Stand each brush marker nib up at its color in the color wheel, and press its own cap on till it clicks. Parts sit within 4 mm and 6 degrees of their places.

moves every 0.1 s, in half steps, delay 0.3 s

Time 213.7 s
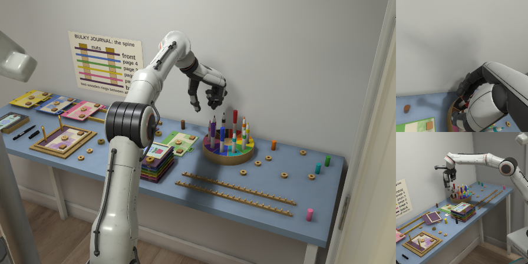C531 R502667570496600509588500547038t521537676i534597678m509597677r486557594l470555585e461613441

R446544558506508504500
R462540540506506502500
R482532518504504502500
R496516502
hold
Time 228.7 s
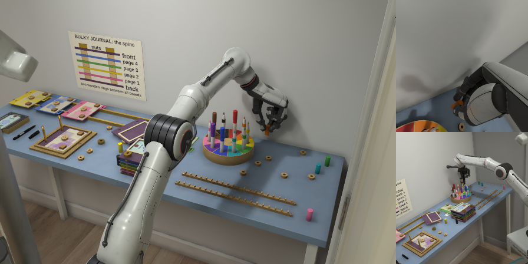C531 R559677554502600500598498521004t522553677i534580678m509577678r486558583l470558575e480626450

R446468508500490500500t500513496i498493498m499492496r500502499l500501499
R470496502t501515496r499502499
R488508500500498502500t501515495i498492497m500492496
Rt500511497i499494498m500494497
R500498496
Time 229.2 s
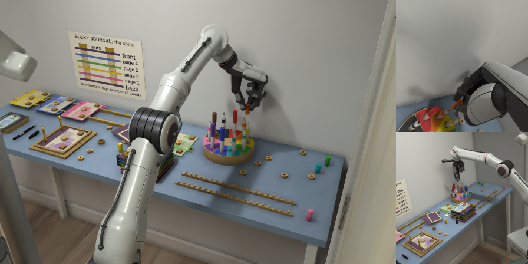C531 R541660558505600500593495535004t522553677i534580678m509577678r486560579l469559572e472620447

hold
hold
R504502496502500502500
R506504494502500504500
R506508494502500504500
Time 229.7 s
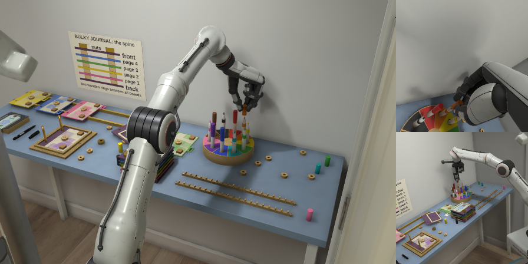C531 R539661559504600500593496536004t522553677i534580678m509577678r485561579l469559572e472620447

R502508496
R500508498
R498510498
R498510498
R500508496
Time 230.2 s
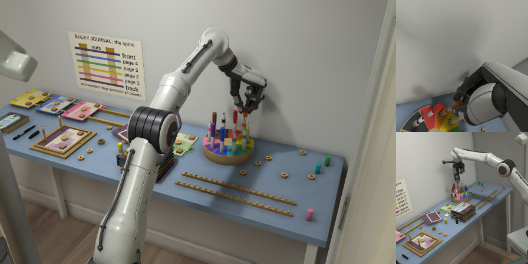C531 R540663558502600501593498536004t522553677i534580678m509577678r485561579l469559572e473619446

R500508496
R500510496
R500510498
R500508498
R500508498
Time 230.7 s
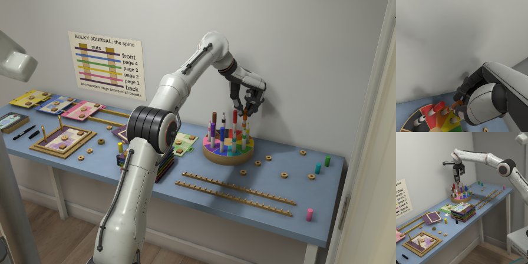C531 R540666558502600501593498536004t522553677i534580678m509577678r485561579l469559572e472619445

R498508496
R498508496
R500508498
R500510498
R500514496t500513496i498494498m499493496
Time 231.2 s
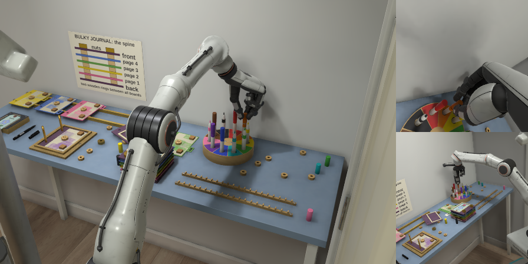C531 R540669558502600501593498536004t522553677i534580678m509577678r485561579l469559572e472618444

R500518496t500514495m499492496
R500522498t501516495i498493497
R500498498500500500500t501515495
hold
hold
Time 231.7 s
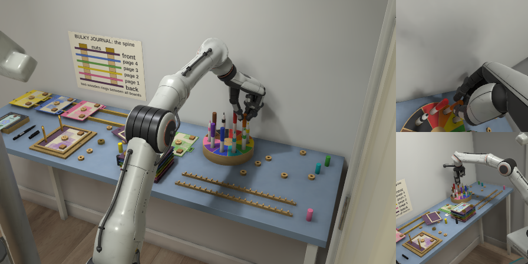C531 R540671558502600502593497536003t522553677i534580678m508576677r485561579l469559572e472618444

hold
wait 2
R500498496500500502500t500513496m500493497
Rt500506498i499497499m500497498
Rt500499500i500501500m500501500
R500498498
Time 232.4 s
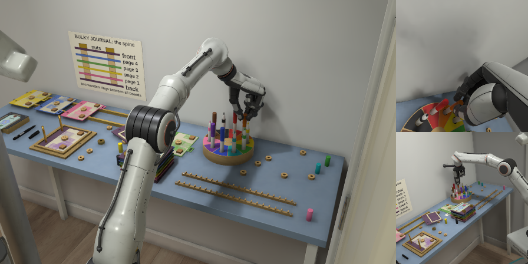C531 R540670558502600502593497536003t522553677i534580678m508576677r485561579l469559572e472618444

Rt500499500i500502500m500502500
Rt500498500i500502500m500502500
Rt500496500i500504500m500504500
Rt500491500i500510500m500513501r500498506l501498505
Rt500487500i500514500m500517501r500498505
Ri500510500r500497510l501497508
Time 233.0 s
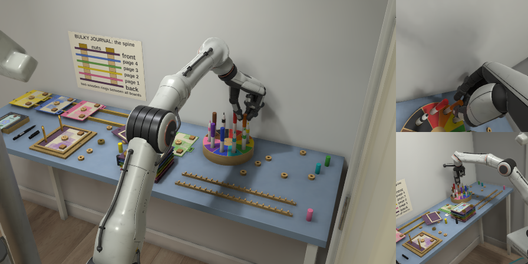C531 R540670558501600502593498536008t522551677i534582678m508578677r485561579l469559572e472618444

Rm501507500r500499506l500499505
Rr500500505l500500504
Rr500500503l501500502
Rr500500503l501500502
Rl501500502
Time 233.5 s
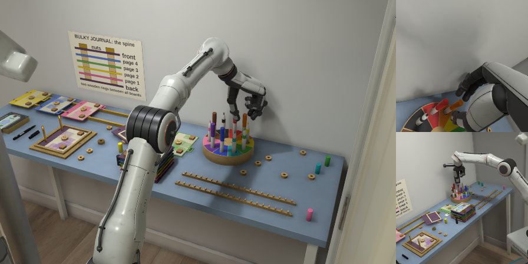C531 R540670558501600502593498536037t522537677i534596678m508596678r485558589l469556580e472618444

Rr500499502l501500502
Rr500499502
R500490496l501499501
R500480496
R508468488500502500500
R518462476
R534474452500504500500
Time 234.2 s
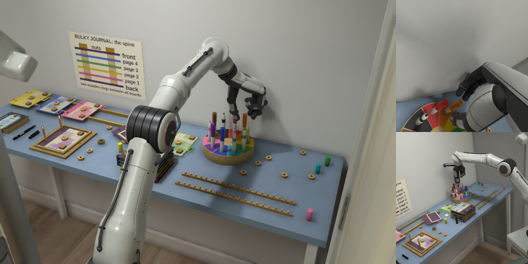C531 R540669558501600502593498536038t522537677i534596678m509596678r486557594l470556584e472618444

R552496428498508500500
R564514414498510502500
R564520414500510502500
R568522416500512500500
R572522422498512500500
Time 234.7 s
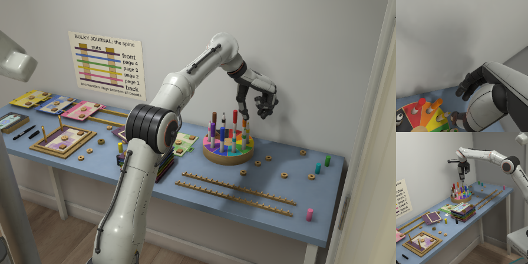C531 R549665546501600501595498532038t522537677i534596678m509596678r486557594l470555584e473614439

R580524432498512500500
R586524440498512500500
R592526450498512500500
R596526458500512500500
R596526466500512500500
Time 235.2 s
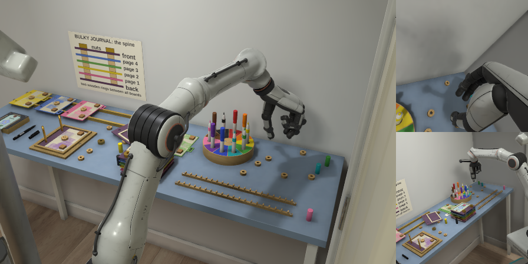C531 R569671526500600500598500522038t522537677i534596678m509596678r486557594l470555584e477610429

R594526470500510498500
R574524478500506498500
R546520484500504498500
R520512492
R506504498
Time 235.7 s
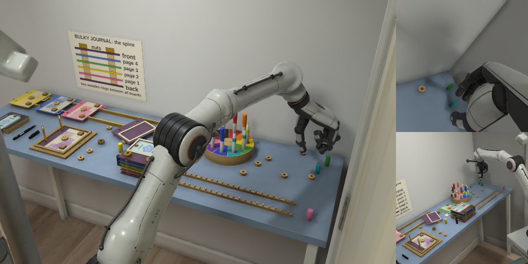C531 R595679517499600500599501512038t522537677i534596678m509596678r486557594l470555584e490617432

hold
hold
hold
hold
hold
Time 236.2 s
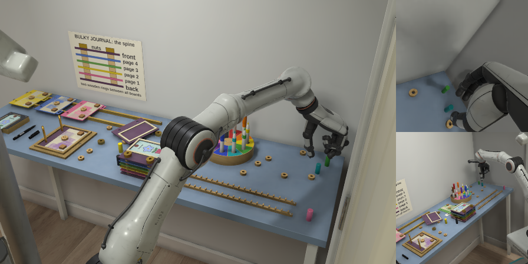C531 R599682515499600500599501511038t522537677i534596678m509596678r486557594l470555584e493620433

R498498500
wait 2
R500500498t500501500m500499500
R500510500t500506500i500495500m500495500
R500522500
R498534500t499505500i500495500m500495500
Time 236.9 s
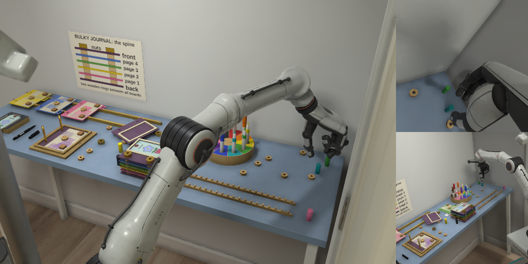C531 R599682516500600500599500511038t522537677i534596678m509596678r486557594l470555584e493620433

R498540500500500498500t499505500i500495500m500495500
R498536500i500495500m500495500
R500530498t500505500i500495500m500495500
R500520498t500505500i500495500m500494500
R500514498t500505500i500495500m500495500
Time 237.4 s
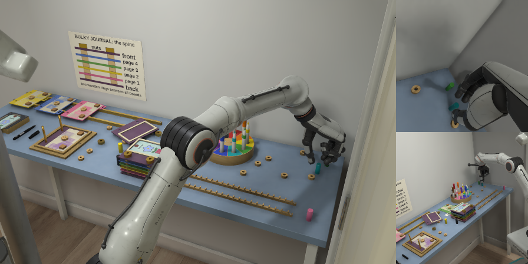C531 R599690516500600499599500511024t521544677i534589678m509589678r486557594l470555584e493621434

R498506498t500505500i500495500m500494500
Rt500505500i499494500m500494500
Rt500505500i499494500m500494500
R500498498t500500499i500494499m500500499
Rt500507498i500498499m500497498r500500499
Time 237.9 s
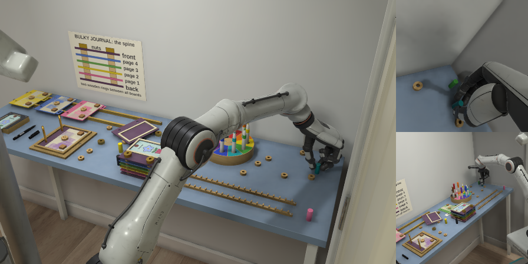C531 R599694516500600500599500511009t521551677i534581678m509581678r486557594l470555584e493621434

Rt501514496i499497498m499495497r500500496l500501497
Rm499494498l501500496
R500498498t501512496i498496498r500500496l501501496
Ri498494498m500493497r500500496l501501496
Rt501510497r500501496
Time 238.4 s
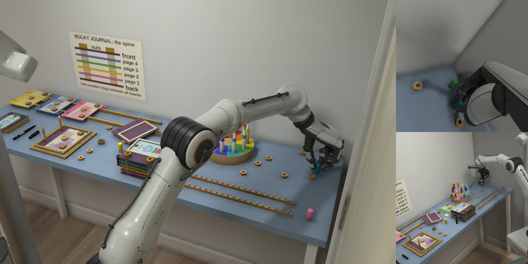C531 R599694516501600500599500511005t521553677i534579678m509580678r486557592l470556583e493621434

Rr500501496l500501497
Ri499494498r500501496l500501497
R498494498
R498486498r500501496l500501497
R486474502500494500500
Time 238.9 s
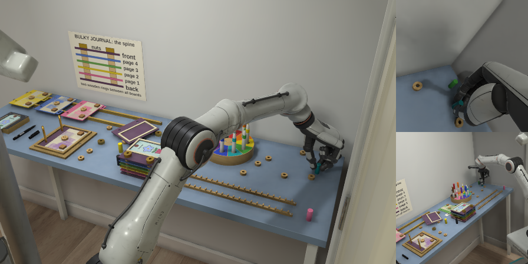C531 R599694516501600500599500511005t521553677i533579678m509579678r486557586l470557577e494621434

R464464506502484500500r500501497l500501497
R446460510502476500500
R434460512500470498500t501512496r499502498
R432464514500466500500t501513496i499493498m499493497
R434466514502464500500t501515495m499492496r499502499
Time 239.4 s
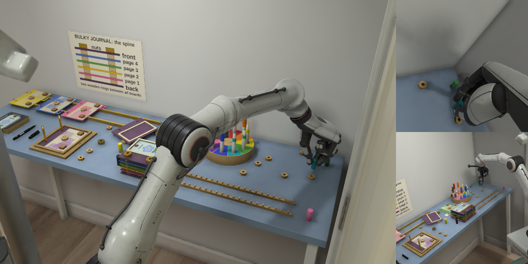C531 R594689517501600500598499519005t521553677i534579678m509579678r486558581l469559573e491618432

R438468512502464500500t501515495i498492497
R440470512500466502500
R442472512500466502500
R444474512502466502500
R444474512502464502500
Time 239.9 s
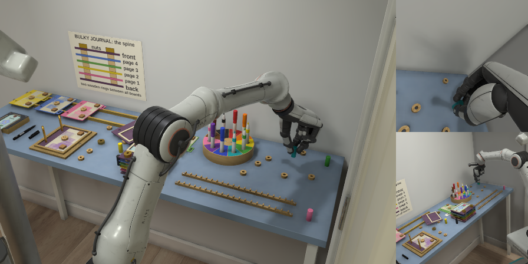C531 R577680521502600501587498549004t521554676i534578678m508579678r485560579l469559572e481609424

R444474512502464502500
R444474512502464502500
R444472510502466502500
R442472512502466502500
R442472512502464502500
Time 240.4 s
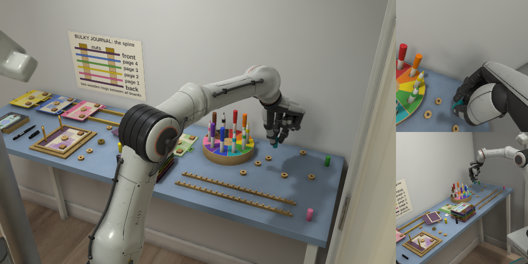C531 R561673525502600502567497575004t521554676i534579678m508579678r485560579l469559572e475605418

R440470512500464502500
R436470514500466502500
R430468516502466502500
R426468516502466502500
R436476512500472502500
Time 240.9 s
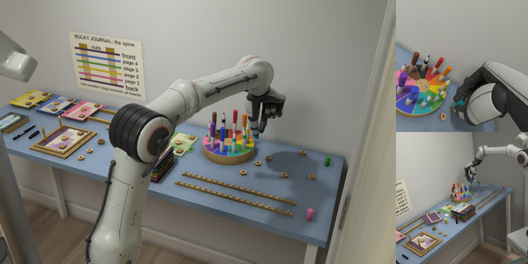C531 R546666529502600502539497592004t521554676i534579678m508579678r485560579l469559572e471603415

R454488508500482502500
R476498504500492504500
R490500500
Rt500510497i499494498m500495498
hold
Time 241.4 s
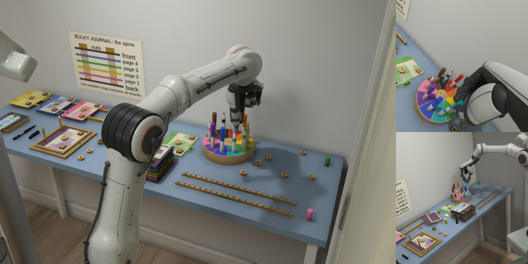C531 R530661533502600503516496599004t521554676i534579678m508579678r485560579l469559572e468601414

hold
R500500498502500500500
R500502498502500498500
R500504496502500496500
R498506496502500498500
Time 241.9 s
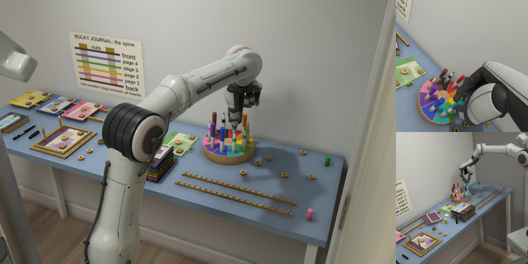C531 R529661533500600503516497599004t521553677i534578678m508579678r485560579l469559572e468602414

R498508498
R500510498
R500512498
R500510496
R500508496
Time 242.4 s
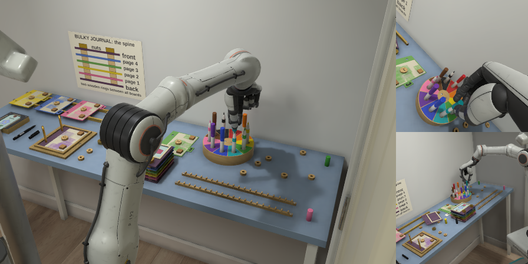C531 R529663533502600505516495599004t521553677i534578678m508579678r485560579l469559572e467601413

R500508498
R498510498
R498510498
R500508498
R500508498
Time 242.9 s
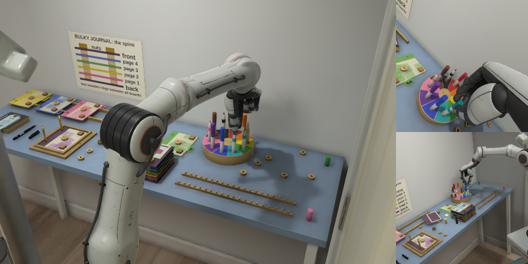C531 R529666533502600505516495599004t521553677i534578678m508579678r485560579l469559572e467601413

R500510496
R500510496
R500510496
R498510498
R498514498t502512497i498493498m500494498
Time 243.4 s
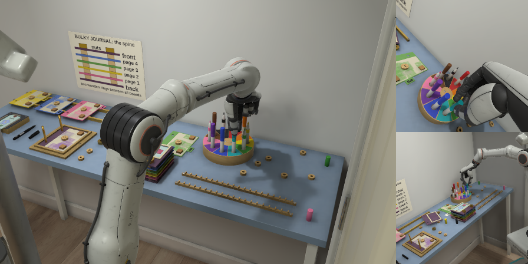C531 R529670533501600505515495599004t521553677i534578678m508579678r485560579l469559572e467601413

R498518498t502513496i498493497m500493497
R500518496t503515495i498492497
R500498498500500500500
hold
hold
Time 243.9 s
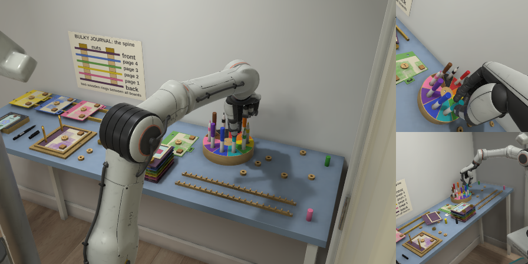C531 R529670533502600505516494599003t521554677i534578678m509579678r485560579l469559572e467601413

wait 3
Rt501512497i498493498m500494498
R498498498498500502500t500504499i499497499m500498499
Rt500499500i500501500m500501500
hold
Rt500499500i500502500m500502500
Rt500498500i500502500m500502500
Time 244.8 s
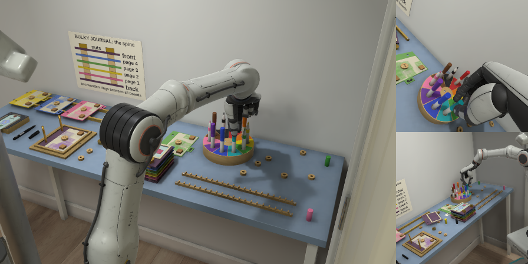C531 R529670533502600505516495599004t521553677i534578678m509579678r485560579l469559572e467601413

Rt500495500i500506500m500506500r500499501l500499501
Rt500489500i500512500m500512500r500500505l501498505
Rt501487500i499517500m500517500r500498505
Ri499511500m500511500r500498509l501498508
Rm500504500r500500506l500499505
